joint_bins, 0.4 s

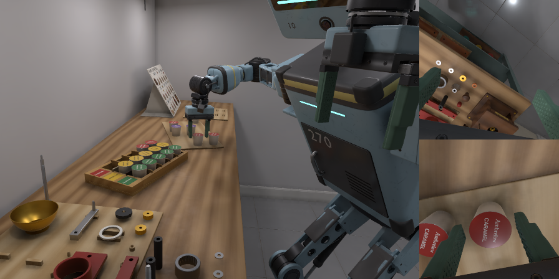R joints 97 103 -75 121 -91 80 -70, 333 -516 53, 0 -1 -100, 100 -2 0, 59. L joints 18 127 42 114 132 -94 44, 385 311 327, 0 0 -100, 0 100 0, 110. Torso joints 339. Base. Camera 693 600 421, -33 -89 -31, -94 33 5

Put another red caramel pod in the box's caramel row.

128 128 128 128 128 128 128 97 128 128 128 128 128 128 128 255 128 128 128 128
